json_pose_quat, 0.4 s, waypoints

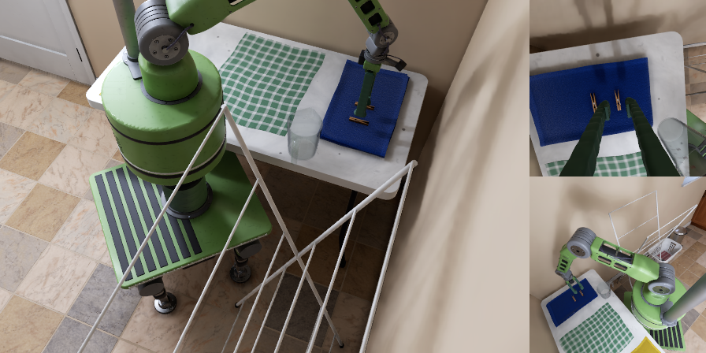R 693 -99 108, 0 0 -100, -72 -70 0, 40. Camera -103 -1035 1355, 24 52 -82, 92 -40 1
{"arm": {"position": [0.693, -0.099, 0.108], "rotation": [0.002, 0.921, -0.389, -0.001], "gripper": 0.040}}

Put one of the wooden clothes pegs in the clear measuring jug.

{"arm": {"position": [0.691, -0.099, 0.040], "rotation": [-0.002, 0.924, -0.382, 0.001], "gripper": 0.030}}
